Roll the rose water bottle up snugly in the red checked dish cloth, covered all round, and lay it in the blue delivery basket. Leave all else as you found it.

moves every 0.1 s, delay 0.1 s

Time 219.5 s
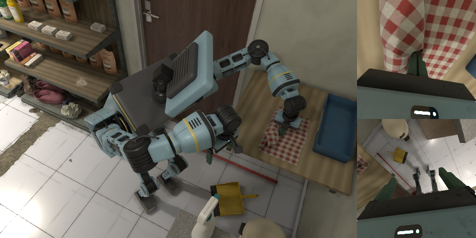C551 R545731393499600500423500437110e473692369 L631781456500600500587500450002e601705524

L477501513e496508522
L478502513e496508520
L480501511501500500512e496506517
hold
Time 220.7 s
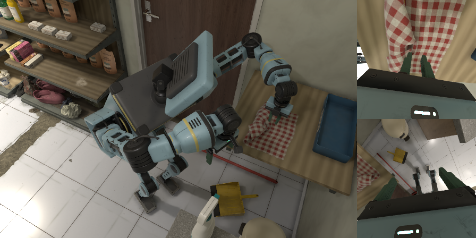C551 R545731393499600500423500437110e473692369 L617764463500600500577500436027e596705536

L477501511500517500503
L476502511501517500500
L476502511501517500503
L476502511500517500500
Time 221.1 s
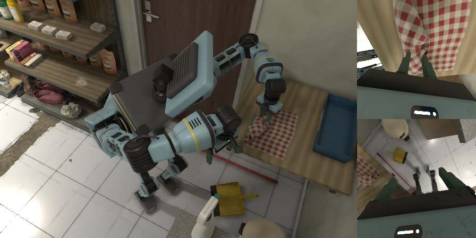C551 R545731393499600500423500437110e473692369 L608765467501600500560500420033e595712543

L476502512500517501503
L476502512500517501500
L479502510500515500500
L487502506501509500500
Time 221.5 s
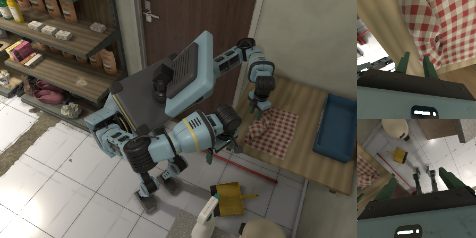C551 R545731393499600500423500437110e473692369 L598766472501600500538499408036e595722549

hold
hold
L500500500500500500500
hold
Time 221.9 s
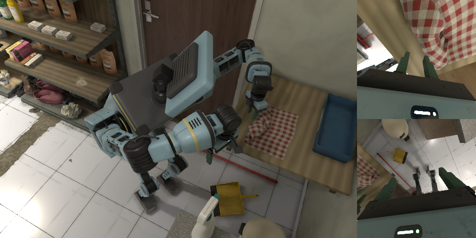C551 R545731393499600500423500437110e473692369 L597766473501600500536500407036e595723549

L500502500
L502511499
L505520497500500501500
L514515492
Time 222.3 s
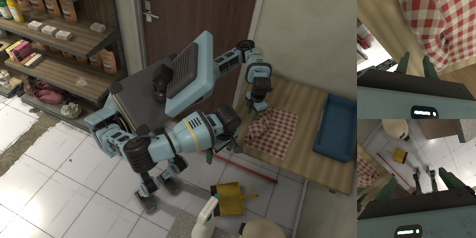C551 R545731393499600500423500437110e473692369 L598771472500600500535501407036e595724549

L523505488
L527501485e504475483
L527502485e504478483
L528503485500500500500e504479481
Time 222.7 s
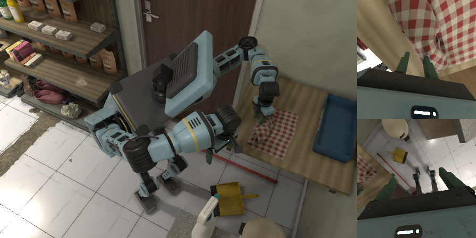C551 R544731393499600500423500437110e473692369 L608771466500600500536500407036e596714543

L527504485
L527504485
L527504485
L528503485500500500500
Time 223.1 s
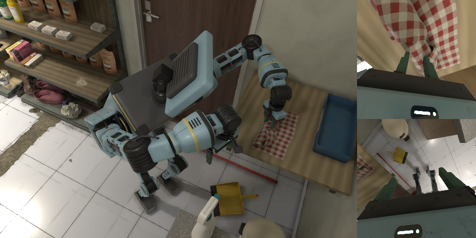C551 R544731393499600500423500437110e473692369 L620771460500600500536501407036e598706533

L528503485
L529504484
L529506485
L529506486
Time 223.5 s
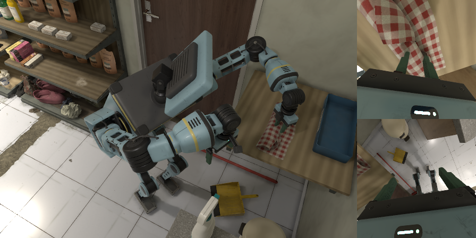C551 R544731393499600500423500437110e473692369 L631770453499600501536501407036e600702522

L527504486
L518494490
L509483495
L498477501
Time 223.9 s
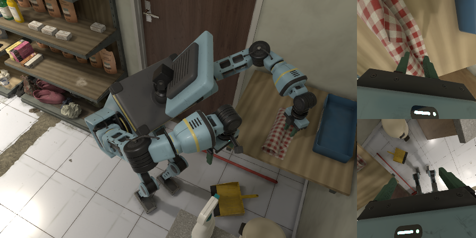C551 R545731393499600500423500437110e473692369 L640768449500600501536501407036e601701514

L488479506499500499503
L477490513
L470501517500500500504
L466505519
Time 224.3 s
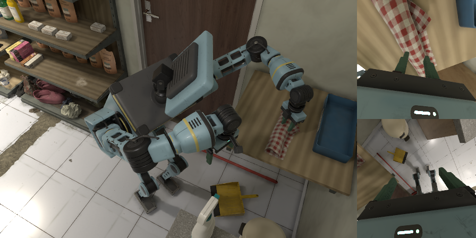C551 R545731393499600500423500437110e473692369 L629764455501600500536499407042e599700524

L465506520501500501504
L465506520
L467505518
L480503511
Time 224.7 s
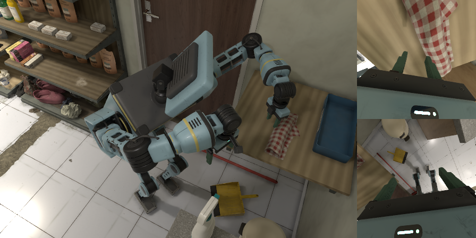C551 R545731393499600500423500437110e473692369 L616766462500600500535500406046e596706537

L493501504
hold
hold
L508512496
